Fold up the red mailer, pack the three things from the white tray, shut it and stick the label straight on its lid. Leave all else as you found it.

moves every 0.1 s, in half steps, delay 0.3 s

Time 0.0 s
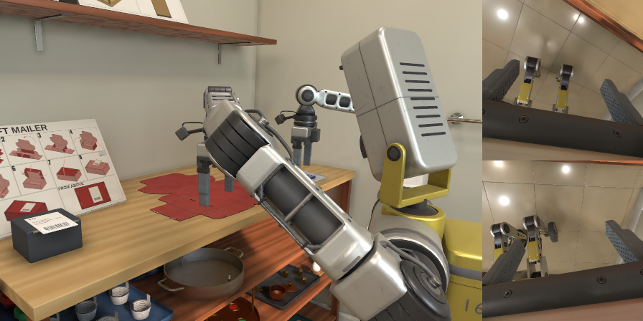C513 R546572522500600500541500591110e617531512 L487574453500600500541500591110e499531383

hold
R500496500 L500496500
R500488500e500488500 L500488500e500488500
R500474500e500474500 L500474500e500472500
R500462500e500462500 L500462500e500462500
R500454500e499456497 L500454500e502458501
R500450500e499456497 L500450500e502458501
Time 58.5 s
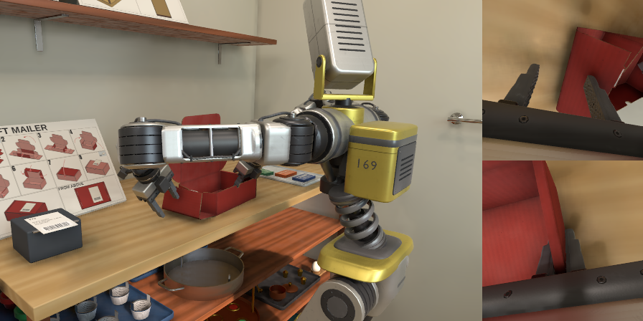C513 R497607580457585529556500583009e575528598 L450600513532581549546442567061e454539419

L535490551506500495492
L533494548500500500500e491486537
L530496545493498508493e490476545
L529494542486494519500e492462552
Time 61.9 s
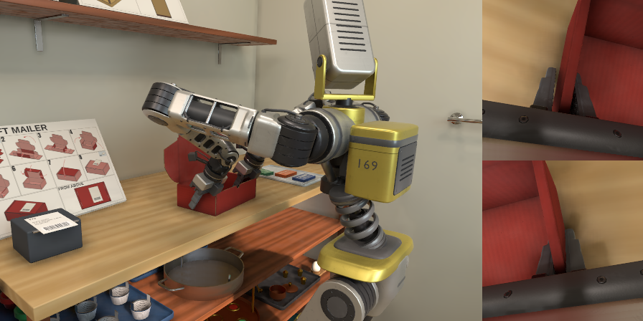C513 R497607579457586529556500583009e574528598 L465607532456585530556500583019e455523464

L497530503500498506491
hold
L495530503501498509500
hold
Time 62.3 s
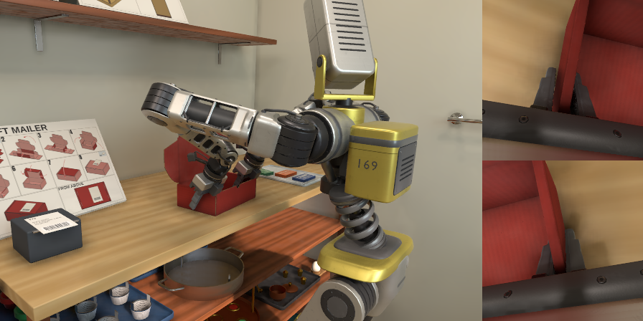C513 R497607579457586529556500583009e574528598 L465607532457585530557499582019e455523464

L496530505
hold
hold
R497508503503500505517 L494512505504498508515
R497492501503498505500 L493492502
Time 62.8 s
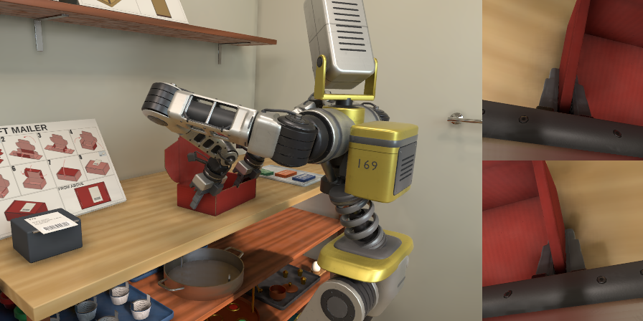C513 R497607579457586529556500583009e574528598 L465607531457585529556500583011e455523464

R497466501 L492466504
R499436504503500505540e517462499 L495442503504500508508
R508410515503500503540e537446501 L500432500
R521404532502496501521e560450502 L498434499502496501500
R542434561500478492500 L495442490502484494500
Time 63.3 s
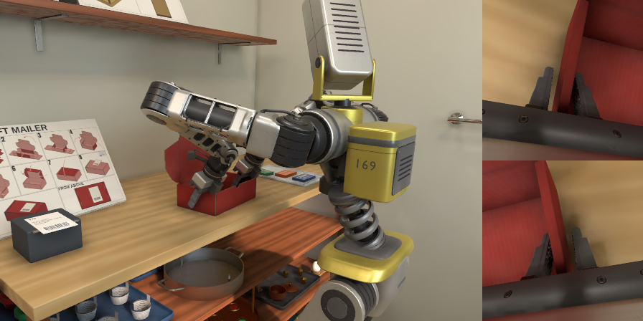C513 R497604580456585529556500583026e576526598 L465604532456585529556500583026e455521463

R558466583502458482500 L490448478502468488500
R571490589503448476500 L486458471503458484500
R575498582503446476500 L482464465504454480500
R585506577505444476500 L480466458505450478500
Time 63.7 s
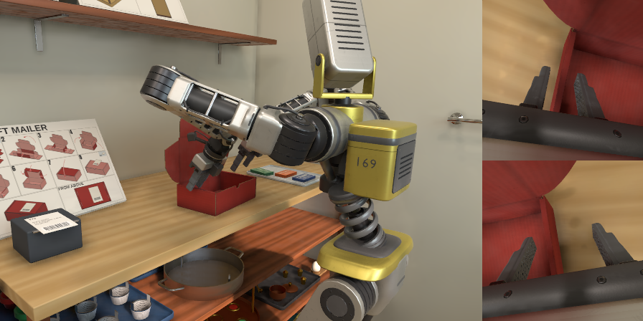C513 R501586587455585527550498587077e589517599 L464590531454584528551499586034e456513459

R596510574506438475500 L479468452505446478500
R609514567505436472500 L479468452505444478500
R615518561505436470500 L479468452503444478500
R619520560505436470500 L479468452503446476500e504492455
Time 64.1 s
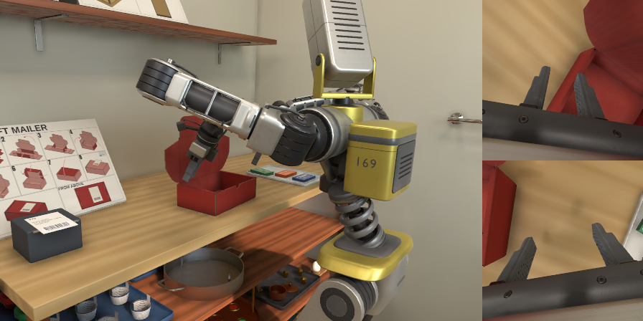C513 R518585605463592513511491599077e609521599 L460581523460590516519491598034e456510451

R619520560505436470500 L481468452505446476500
R619520560507436471500 L481466452505444478500
R619524560507436471500 L481466452503444478500
R595534551505450476500 L481466454503444476500
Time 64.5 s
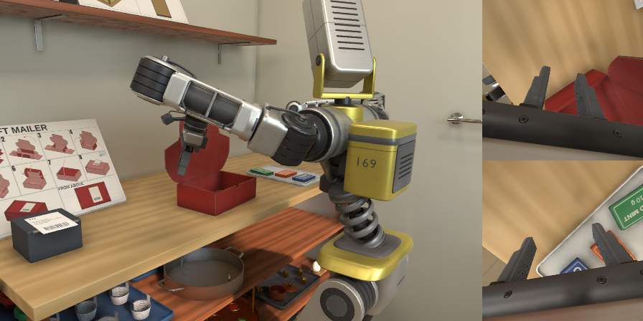C513 R543588619479598502463490592077e623528596 L456574512472596504476489596034e456509441

R556544530502474486500 L480466456505444476500
R523536513502490492500 L483470461504452480500
R508518507 L486478471502464486500
L493488483500478492500
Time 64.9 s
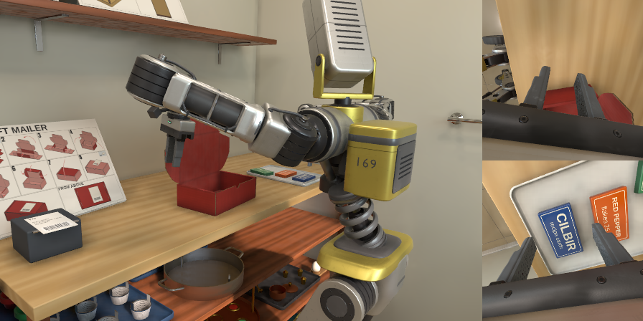C513 R567594631497600500426498568077e630532594 L452566502488599499437493577034e456510431

R500500500500500500500 L498496493
hold
hold
hold
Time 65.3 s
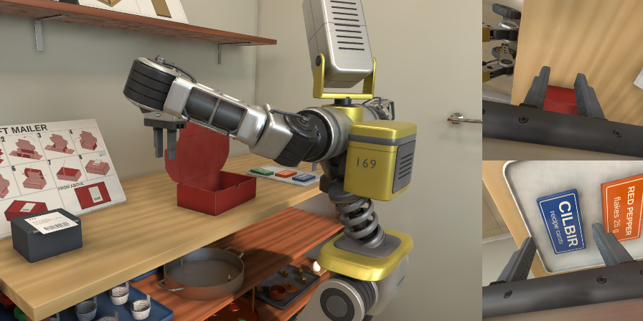C513 R570598632500600500423500564077e630533594 L449561496500600500417500556034e457511424

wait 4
R499518502
R501536503
R501548503
R499548502
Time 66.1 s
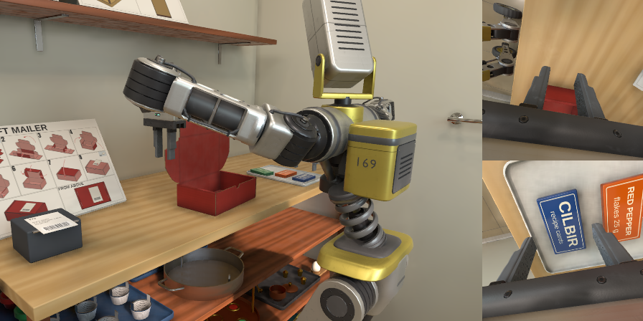C513 R570598632500600500423500564077e630533594 L449561496500600500417500556034e457511424

R500532500
hold
hold
R500500500500500500473
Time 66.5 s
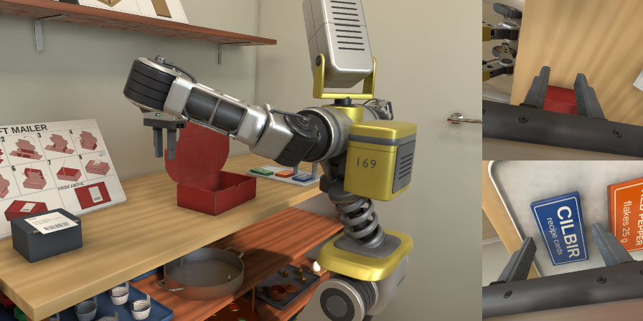C513 R570607633500600500423500564077e628534595 L449561496500600499417500556034e457511424

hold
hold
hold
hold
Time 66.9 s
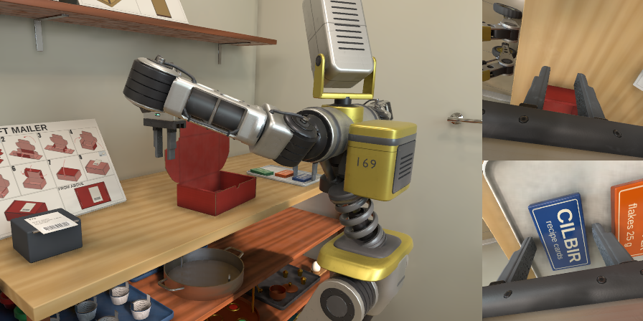C513 R570609633500600500423500564075e628534595 L449561496500600500417500556034e457511424

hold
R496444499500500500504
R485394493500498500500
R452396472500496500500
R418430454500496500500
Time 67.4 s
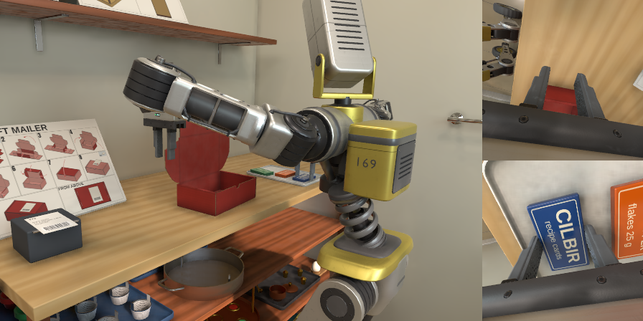C513 R570608633501600500423501564057e628534595 L449561496500600499417500556034e457511424

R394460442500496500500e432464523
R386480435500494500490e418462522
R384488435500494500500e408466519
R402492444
